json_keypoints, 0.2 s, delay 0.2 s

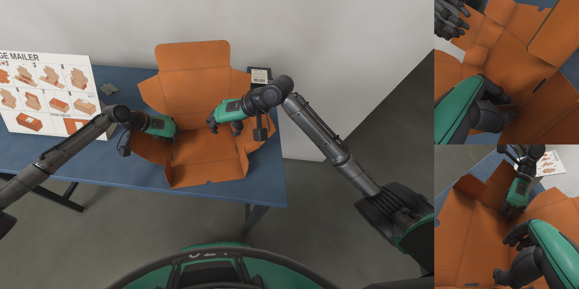R 459 -67 129, 19 -4 -98, 30 95 2, 49, tips 15 16 124, 21 78 126, 4 82 125, -13 79 121, -28 86 109. L 524 132 27, 34 0 -94, 2 100 0, 0, tips 16 -41 123, 22 -53 125, 3 -52 124, -13 -51 120, -28 -50 109. Base. Head -5 50. Camera 103 -7 550, 59 -6 -81, -9 -100 1
{"right": {"points": [435.5, -63.1, 246.7, 448.1, -100.1, 128.1, 469.0, -34.8, 129.9], "thumb": [15.2, 16.1, 124.5], "index": [21.0, 77.6, 125.6], "middle": [3.8, 82.0, 125.3], "ring": [-12.8, 79.3, 121.3], "little": [-27.8, 86.2, 109.4]}, "left": {"points": [483.5, 132.3, 139.5, 524.3, 142.0, 26.6, 524.0, 122.0, 26.5], "thumb": [15.8, -41.0, 123.4], "index": [22.1, -53.2, 125.0], "middle": [3.2, -52.0, 124.4], "ring": [-12.5, -50.9, 120.5], "little": [-27.7, -49.8, 109.1]}, "base": [0.0, 0.0, 0.000], "head": [-0.088, 0.874]}

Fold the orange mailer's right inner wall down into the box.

{"right": {"points": [359.0, -110.4, 242.5, 400.8, -139.2, 130.4, 404.9, -85.5, 131.1], "thumb": [15.2, 24.8, 123.9], "index": [21.0, 69.7, 125.1], "middle": [3.9, 72.0, 125.3], "ring": [-12.8, 72.5, 121.3], "little": [-27.8, 75.2, 109.3]}, "left": {"points": [486.2, 134.1, 134.3, 525.4, 144.3, 20.9, 525.2, 124.3, 20.8], "thumb": [21.0, -73.0, 106.4], "index": [19.3, -33.8, 115.2], "middle": [4.3, -44.0, 120.8], "ring": [-12.0, -47.9, 119.5], "little": [-27.2, -48.9, 108.8]}, "head": [-0.086, 0.874]}
